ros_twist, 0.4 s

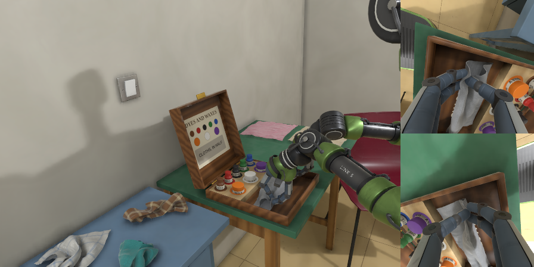R 396 -105 830, 22 0 -98, -95 21 -22, 0, tips 0 -3 142, 12 8 145, -12 6 145. L 397 99 829, 23 0 -97, 95 20 22, 0, tips 0 5 141, 12 -8 144, -12 -9 145. Base. Camera 62 819 1357, 61 -71 -34, -78 -62 -10

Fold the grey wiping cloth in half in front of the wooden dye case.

right_twist: {linear: {x: -0.029, y: 0.001, z: -0.015}, angular: {x: 0.02, y: -0.06, z: 0.00}}
right_gripper: {position: 0.000}
right_thumb: {thumb_x: 0.000, thumb_y: 0.000, thumb_z: 0.000}
right_index: {index_x: 0.000, index_y: 0.000, index_z: 0.000}
right_middle: {middle_x: 0.000, middle_y: 0.000, middle_z: 0.000}
left_twist: {linear: {x: -0.029, y: 0.002, z: -0.015}, angular: {x: 0.00, y: -0.05, z: 0.00}}
left_gripper: {position: 0.000}
left_thumb: {thumb_x: 0.000, thumb_y: 0.000, thumb_z: 0.000}
left_index: {index_x: 0.000, index_y: 0.000, index_z: 0.000}
left_middle: {middle_x: 0.000, middle_y: 0.000, middle_z: 0.000}
cmd_vel: {linear: {x: 0.000, y: 0.000}, angular: {z: 0.000}}
